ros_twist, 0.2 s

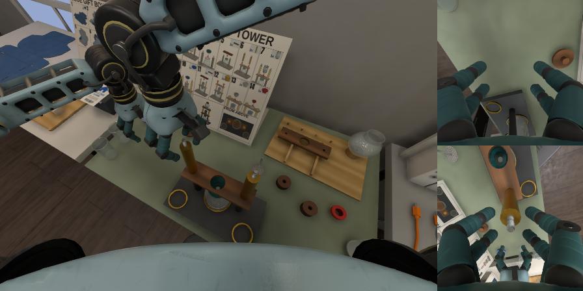R 323 84 1023, -1 0 -100, -71 70 1, 39, tips 18 -27 131, 19 28 131, -19 27 131, -19 -27 131. L 464 241 891, 0 0 -100, 71 -71 0, 62, tips 19 39 131, 19 -39 131, -19 -39 131, -19 39 131. Base. Head 0 58. Camera 122 2 1336, 53 0 -85, 0 -100 0

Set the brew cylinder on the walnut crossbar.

right_twist: {linear: {x: 0.001, y: -0.005, z: 0.154}, angular: {x: 0.00, y: 0.00, z: 0.00}}
right_gripper: {position: 0.039}
right_thumb: {thumb_x: 0.000, thumb_y: 0.000, thumb_z: 0.000}
right_index: {index_x: 0.000, index_y: 0.000, index_z: 0.000}
right_middle: {middle_x: 0.000, middle_y: 0.000, middle_z: 0.000}
right_ring: {ring_x: 0.000, ring_y: 0.000, ring_z: 0.000}
left_twist: {linear: {x: 0.000, y: 0.000, z: 0.000}, angular: {x: 0.00, y: 0.00, z: 0.00}}
left_gripper: {position: 0.062}
left_thumb: {thumb_x: 0.000, thumb_y: 0.000, thumb_z: 0.000}
left_index: {index_x: 0.000, index_y: 0.000, index_z: 0.000}
left_middle: {middle_x: 0.000, middle_y: 0.000, middle_z: 0.000}
left_ring: {ring_x: 0.000, ring_y: 0.000, ring_z: 0.000}
cmd_vel: {linear: {x: 0.000, y: 0.000}, angular: {z: 0.00}}
head: {pan: 0.00, tilt: 0.00}
